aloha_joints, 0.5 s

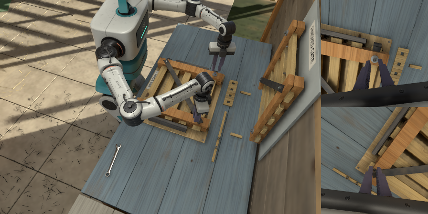R joints 85 55 -78 96 88 -98 -159, 485 -307 116, 1 0 -100, -33 95 0, 12. L joints 86 10 -76 66 81 -100 157, 548 50 119, 0 0 -100, 97 23 0, 23. Torso joints 360. Base. Camera 453 -921 1023, -13 57 -81, 97 23 0
[1.498, 0.182, -1.324, 1.146, 1.410, -1.750, 2.739, 0.18, 1.487, 0.960, -1.363, 1.670, 1.534, -1.709, -2.773, 0.09, 0.360, 0.000, 0.000, 0.000]

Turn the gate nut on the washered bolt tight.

[1.459, 0.186, -1.337, 1.150, 1.384, -1.717, 2.736, 0.18, 1.466, 0.892, -1.373, 1.620, 1.508, -1.684, -2.756, 0.00, 0.360, 0.000, 0.000, 0.000]
